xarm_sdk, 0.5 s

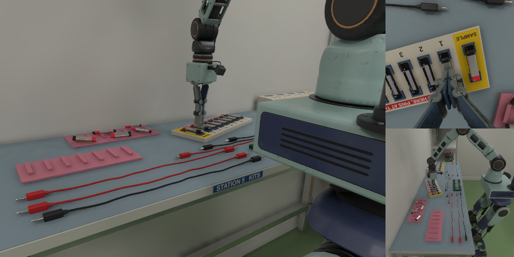R 555 -90 52, 0 1 -100, -32 95 1, 0. Base. Camera -188 500 284, 77 -58 -27, -60 -80 4
arm.set_servo_cartesian([554.6, -90.2, 52.0, 179.5, 0.2, -161.3])
arm.set_gripper_position(0)
base.move(0.0, 0.0, 0.0)

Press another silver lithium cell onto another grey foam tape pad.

arm.set_servo_cartesian([579.9, -21.4, 77.6, 179.9, 0.2, -148.2])
arm.set_gripper_position(160)
base.move(-0.2, 0.0, 0.0)
